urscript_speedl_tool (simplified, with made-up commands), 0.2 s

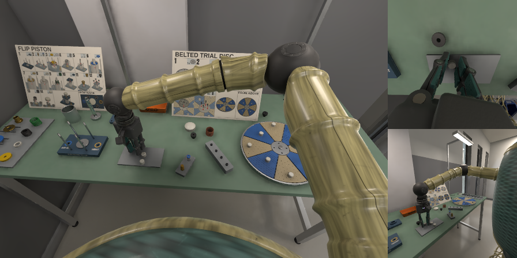R -233 573 440, 0 100 0, 93 0 -38, 24. Base. Head 17 47. Camera 604, 0 73 69, 100 0 0

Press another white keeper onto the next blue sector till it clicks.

speedl(in_tool([0.000, 0.000, 0.000, 0.00, 0.00, 0.00]), a=5)
rq_move(255)
set_base([0.000, 0.000, 0.00])
set_head([0.00, 0.00])
